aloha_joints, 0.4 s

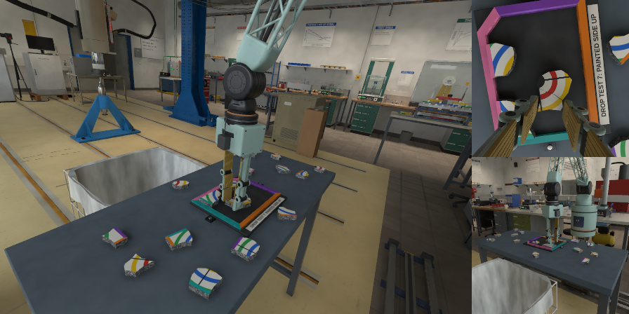R joints -8 48 110 0 22 112, 755 102 893, 0 0 -100, -97 24 0, 46. Torso joints 223. Camera 423 563 1258, 54 -75 -37, -78 -62 9
[-0.139, 0.839, 1.920, 0.005, 0.380, 1.951, 0.26, 0.223]

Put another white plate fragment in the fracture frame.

[-0.138, 0.817, 1.923, 0.005, 0.399, 1.946, 0.26, 0.223]
